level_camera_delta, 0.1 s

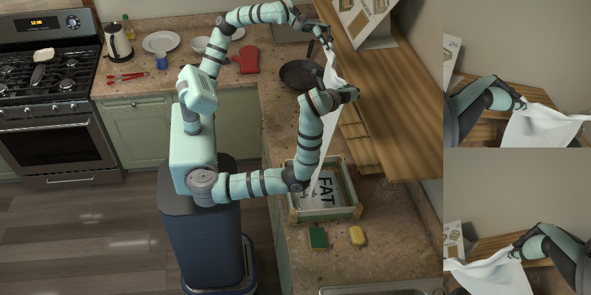R 324 765 876, 18 45 87, 98 0 -20, 0, tips 13 35 106, 18 41 105, 4 39 106. L 311 766 1091, 27 46 -85, -95 0 -30, 0, tips 14 -36 106, 18 -44 106, 4 -38 106. Base. Camera 2421, -5 76 65, 100 7 0

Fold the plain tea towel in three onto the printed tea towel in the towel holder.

R500500500t503529487i498482491m500491495 L500500500500500500500t501471486i498520491m500508495 B500500500
